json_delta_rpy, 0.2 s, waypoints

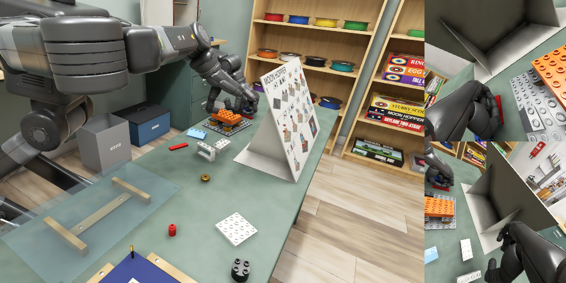R 532 -101 897, 1 -1 -100, 98 20 0, 24, tips 17 19 106, 16 74 108, 6 43 74, -10 40 66, -22 39 59. L 641 228 768, 0 0 -100, -91 41 0, 0, tips 18 -40 106, 20 -51 108, 6 -44 68, -10 -41 61, -22 -40 55. Base. Camera 492 -760 1173, 1 87 -49, 100 3 8

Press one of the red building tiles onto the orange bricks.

{"right": {"position": {"x": -0.1, "y": 0.0, "z": 0.1}, "thumb": {"thumb_x": -0.4, "thumb_y": -0.2, "thumb_z": 0.3}, "index": {"index_x": -0.3, "index_y": 0.2, "index_z": 0.0}, "middle": {"middle_x": 0.0, "middle_y": -0.2, "middle_z": -0.7}, "ring": {"ring_x": 0.0, "ring_y": 0.2, "ring_z": -0.1}, "little": {"little_x": 0.6, "little_y": 0.2, "little_z": -0.7}}, "left": {"position": {"x": 0.8, "y": -0.6, "z": -9.9}, "rotation": {"roll": 0.0, "pitch": -0.1, "yaw": 0.0}, "thumb": {"thumb_x": -0.2, "thumb_y": -2.3, "thumb_z": -1.2}, "index": {"index_x": 0.2, "index_y": 1.5, "index_z": -0.9}, "middle": {"middle_x": 0.0, "middle_y": 0.0, "middle_z": -0.1}, "ring": {"ring_x": -0.1, "ring_y": -0.2, "ring_z": 0.1}, "little": {"little_x": 0.3, "little_y": 0.3, "little_z": 0.4}}}
